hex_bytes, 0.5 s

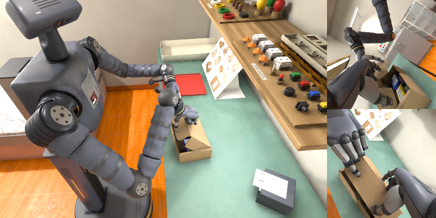R 67 659 607, -6 100 -4, 85 7 52, 52, tips 15 1 124, 15 92 125, 6 44 75, -10 40 66, -21 39 60. L 29 670 721, 34 78 -52, 18 49 85, 56, tips 15 2 125, 15 -95 125, 6 -44 75, -10 -40 66, -21 -39 59. Base. Camera 1664, -3 68 74, 100 4 0

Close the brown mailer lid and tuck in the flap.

82E7A68B668A8017F679280380D80D80080080080080080080080080080080080049484C7FA4DB8FF70178E8017C780980082F8038008027F77F48077F97FD80080C800800800
